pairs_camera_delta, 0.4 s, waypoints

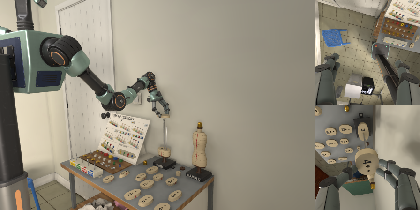R 33 53 1261, 39 92 -8, 67 -22 71, 45, tips 0 -32 145, 12 33 146, -12 28 146. L -737 -169 1356, 2 99 16, 87 7 -50, 126, tips 0 75 145, 12 -74 147, -12 -74 147. Base. Camera 591, -2 -99 -16

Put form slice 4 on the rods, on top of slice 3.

R: position x=+4 y=+7 z=+1 rotation rx=+0.6 ry=+1.9 rz=+0.4 grip=-15 thumb thumb_x=+0 thumb_y=+11 thumb_z=-2 index index_x=+0 index_y=-10 index_z=-2 middle middle_x=+0 middle_y=-6 middle_z=-1 | L: position x=-1 y=+0 z=-1 rotation rx=+0.1 ry=+0.0 rz=+0.0 | base forward=+0 left=+0 turn_left=+0.0
